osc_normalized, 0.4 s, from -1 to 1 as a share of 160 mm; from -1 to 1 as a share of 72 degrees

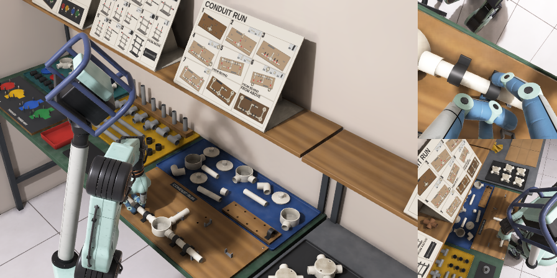R 170 232 36, 0 -2 -100, -33 94 -1, 28, tips 0 27 108, 18 5 150, -19 8 151. Base. Camera -88 -1115 1294, 29 76 -58, 93 -36 0

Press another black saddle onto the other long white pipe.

[-0.007, -0.001, 0.003, 0.000, 0.000, 0.000, 0.44, 0.000, 0.000, 0.000, 0.153, 0.048, 0.035, -0.150, 0.050, 0.033, 0.000, 0.000, 0.000]
